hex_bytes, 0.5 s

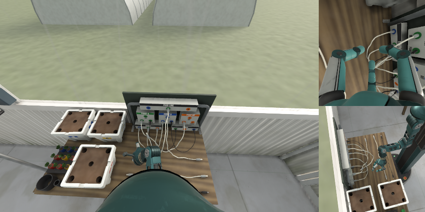R -136 770 288, -24 77 59, 65 -32 68, 42, tips 0 -30 153, 26 15 152, -25 15 152. Base. Camera 1694, 0 74 67, 100 0 0

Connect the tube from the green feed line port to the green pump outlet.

74E9E789B74C58EAD0B65800800800800800800800800800800800800
